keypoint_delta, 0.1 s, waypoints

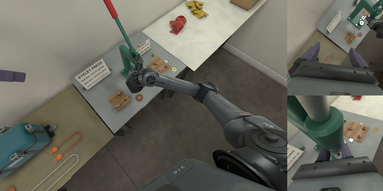R -28 587 405, 7 59 80, 100 0 -9, 35. L -416 280 183, 14 91 40, 95 -1 -30, 94. Base. Camera 750, 0 93 36, 100 0 0

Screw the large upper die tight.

R540501505429499469404498511 L500499501 B500500500
